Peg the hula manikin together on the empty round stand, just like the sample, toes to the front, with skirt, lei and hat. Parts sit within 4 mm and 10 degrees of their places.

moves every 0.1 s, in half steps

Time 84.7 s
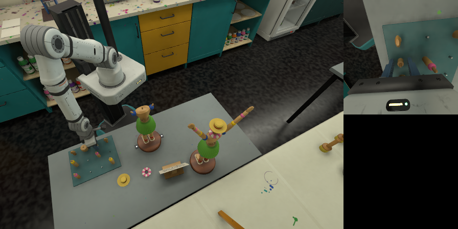C555 R393733358500600499545499411037e397584381

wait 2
R501500502500500500463
hold
R500500500
hold
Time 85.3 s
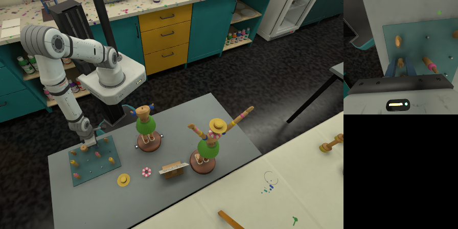C555 R393733358500600499545499411021e397584381

hold
hold
hold
hold
R500486500
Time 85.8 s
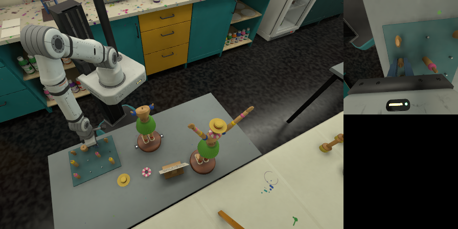C555 R393733358500600499545499411016e397584381

R503462500
R512434503
R531410507
R547396511
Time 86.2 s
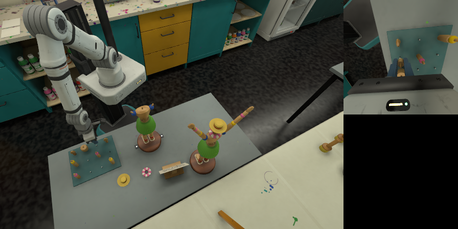C555 R398717359500600499545499411016e400574391

R559392514502498499500
R565394518
R566396519
R568396523
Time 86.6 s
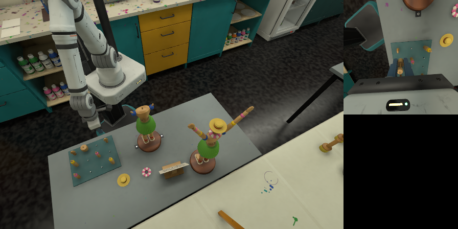C555 R411694363500600499546499411016e408560414

R570398524
R571400523
R573400525
R574402523
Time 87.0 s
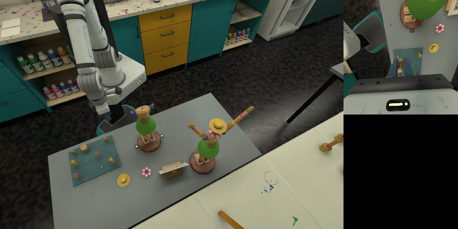C555 R427671368500600499546499411016e411554436

R578404522503498500500
R585408518
R594414513
R602428504
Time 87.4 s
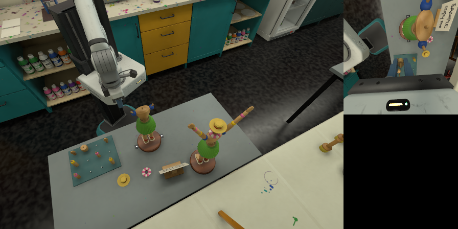C555 R443654372499600500546500411016e410552447

R612448491
R608472479
R592494474
R562504479
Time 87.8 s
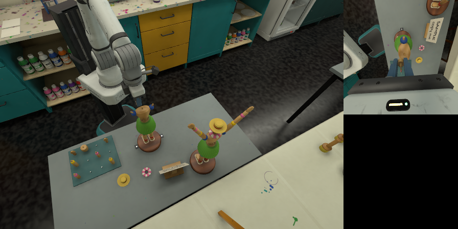C555 R467647368499600500546501411016e417553440

R530504489
hold
hold
hold
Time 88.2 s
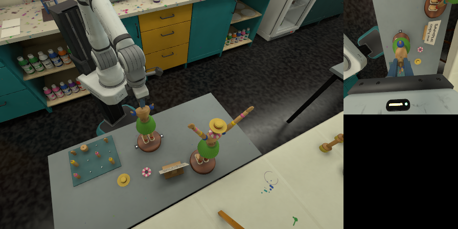C555 R469647368500600500546500411016e419554438

R498510497
R496520495497500500500
R498520497
R500516500
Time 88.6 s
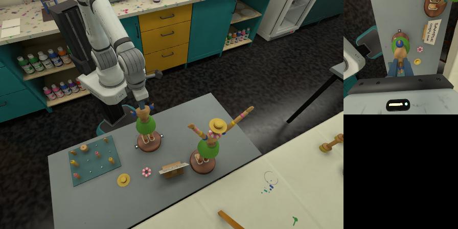C555 R468650367500600499546499411016e419554437

R501518502
R500524500
R500524500
R500518500
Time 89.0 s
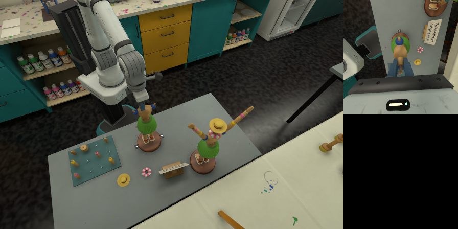C555 R468652367501600499546499411016e419554436

hold
R500514500
hold
hold
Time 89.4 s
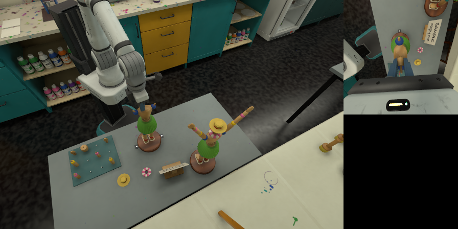C555 R468653367501600499546499411016e420554436

R501506502
R501502502498500504500
R502502499495500509500
R499502498492500516500
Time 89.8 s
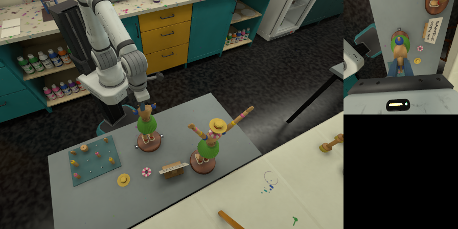C555 R468653367496600496546499411016e420554436

R499500498489500521500
R499500498487500525500
R497502500487498525500
R497502500487498528500
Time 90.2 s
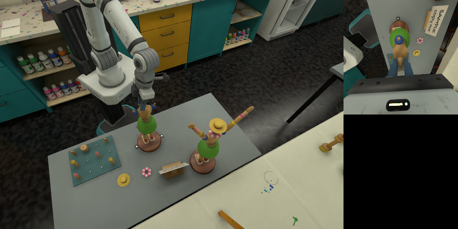C555 R468652367479597487547499412016e423555436

R496502498487500528500
R498502497487500528500
R496504498487500525500
R497504500489500521500
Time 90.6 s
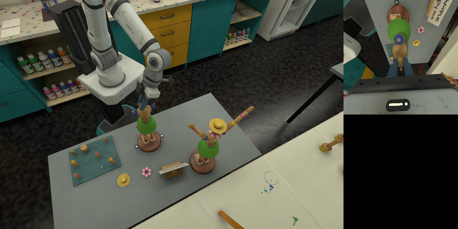C555 R467651366462590479547499412016e428556435

R499506498493500513500
R499506498
hold
hold
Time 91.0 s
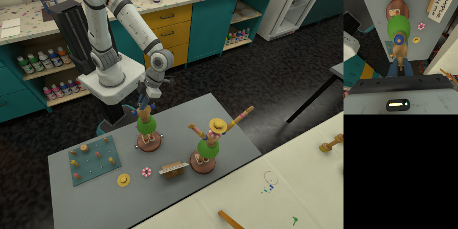C555 R467651366457587476547498412016e430557434

hold
hold
R500502500498500507500
R499500498494500515500
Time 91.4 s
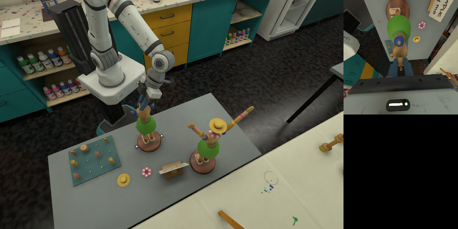C555 R467652366456586475547499412016e431557434

R499500498489500521500
R497500500486500524500
R499500498487500525500
R500500500488500524500
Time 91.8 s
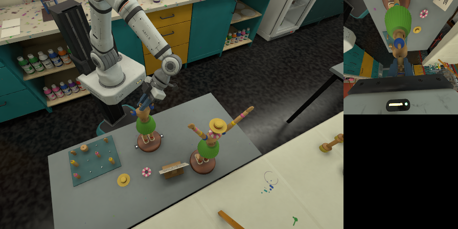C555 R466652366440573468547499412016e437559432

R500500500489500521500
R500498500491498517500
R500498500494500512500
R500500500496500508500
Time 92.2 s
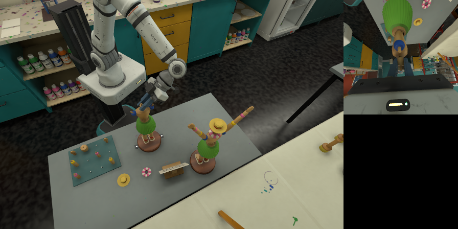C555 R466652366432564464547500412016e442561430

R500504500
hold
hold
hold
R500502500
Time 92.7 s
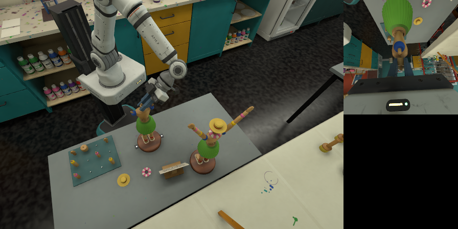C555 R466652366432563463547500412016e443562430

R500504500
R500504500
R498504501
hold
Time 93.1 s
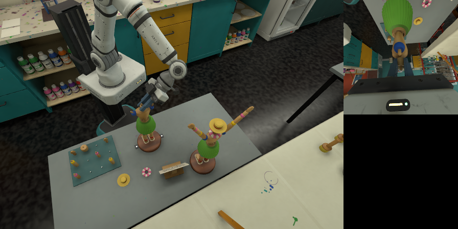C555 R466652366432563463547499412016e443562430

hold
hold
R499502498502500499533
R499500498
R500500500
